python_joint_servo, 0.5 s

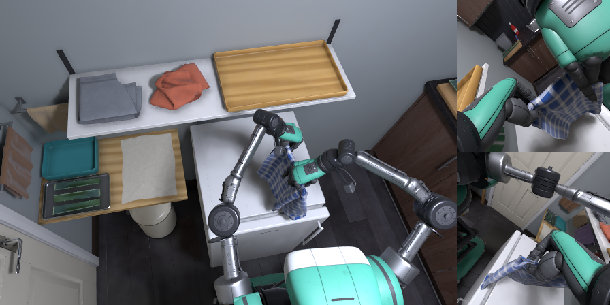R joints -36 136 77 100 145 -72 -34, 398 -52 361, 0 -1 -100, 1 100 -1, 2, tips 14 30 124, 20 46 124, 4 49 124, -12 47 121, -28 90 109. L joints 120 6 -80 43 124 -89 -44, 546 -55 361, -1 0 -100, 2 100 0, 1, tips 15 -34 124, 20 -50 125, 3 -50 125, -12 -47 122, -28 -90 109. Torso joints 232. Base. Camera 57 301 1360, 45 -13 -88, -20 -98 4
right.servo_j([-0.629, 2.373, 1.337, 1.741, 2.536, -1.264, -0.593])
right.gripper.move(0.002)
right.move_thumb(0.014, 0.030, 0.124)
right.move_index(0.020, 0.046, 0.124)
right.move_middle(0.004, 0.049, 0.124)
right.move_ring(-0.012, 0.047, 0.121)
right.move_little(-0.028, 0.090, 0.109)
left.servo_j([2.094, 0.101, -1.388, 0.758, 2.170, -1.551, -0.767])
left.gripper.move(0.001)
left.move_thumb(0.015, -0.034, 0.124)
left.move_index(0.020, -0.050, 0.125)
left.move_middle(0.003, -0.050, 0.125)
left.move_ring(-0.012, -0.047, 0.122)
left.move_little(-0.028, -0.090, 0.109)
torso.move(0.232)
base.move(0.000, 0.000, 0.000)

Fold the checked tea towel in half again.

right.servo_j([-0.630, 2.372, 1.336, 1.741, 2.535, -1.265, -0.594])
right.gripper.move(0.000)
right.move_thumb(0.016, 0.039, 0.122)
right.move_index(0.020, 0.042, 0.122)
right.move_middle(0.004, 0.048, 0.124)
left.servo_j([2.095, 0.095, -1.388, 0.747, 2.170, -1.554, -0.771])
left.gripper.move(0.000)
left.move_thumb(0.016, -0.044, 0.121)
left.move_index(0.020, -0.044, 0.123)
left.move_middle(0.004, -0.048, 0.124)
base.move(0.013, -0.072, 0.000)
